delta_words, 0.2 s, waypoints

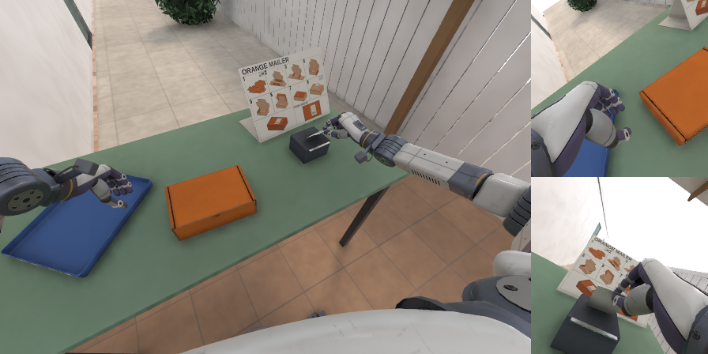R 215 474 610, -51 66 55, -33 -74 59, 0, tips 15 42 123, 16 54 124, 6 44 67, -10 42 59, -21 40 54. L -364 457 315, 25 97 3, 23 -3 -97, 31, tips 15 -23 124, 21 -70 125, 4 -70 125, -13 -71 121, -27 -73 109. Base. Head -13 50. Camera 1410, 0 77 64, 100 0 0

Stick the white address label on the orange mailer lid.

R left 3 up 44 away 5 tipaway 0t501502499i500497499m500500500r499500501l501500500 L right 0 open 1t500500500i500500500m500500500r500500500l500500500 B500500500
